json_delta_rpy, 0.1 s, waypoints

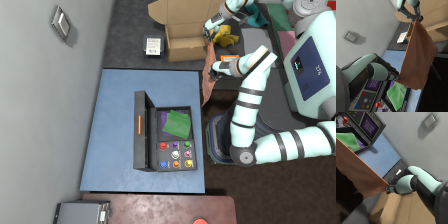R 397 -224 262, -14 -1 -99, 99 5 -14, 0, tips 13 36 105, 18 42 106, 4 38 105. L 397 -22 263, 0 0 -100, -86 50 0, 0, tips 12 -35 106, 19 -42 106, 6 -40 105. Base. Camera 601 379 870, -2 -39 -92, -100 1 2

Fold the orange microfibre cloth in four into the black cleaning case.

{"right": {"rotation": {"roll": 0.0, "pitch": 0.2, "yaw": -0.3}, "thumb": {"thumb_x": 2.9, "thumb_y": 26.3, "thumb_z": -12.2}, "index": {"index_x": -2.4, "index_y": -18.7, "index_z": -9.1}, "middle": {"middle_x": 0.4, "middle_y": -7.6, "middle_z": -4.5}}, "left": {"position": {"x": 0.2, "y": -0.3, "z": -0.4}, "rotation": {"roll": -0.1, "pitch": 0.0, "yaw": 0.3}, "thumb": {"thumb_x": 3.7, "thumb_y": -29.1, "thumb_z": -13.2}, "index": {"index_x": -3.9, "index_y": 19.1, "index_z": -9.5}, "middle": {"middle_x": -1.4, "middle_y": 7.4, "middle_z": -4.2}}, "base": {"forward": 0.3, "left": 0.0, "turn_left": 0.0}}
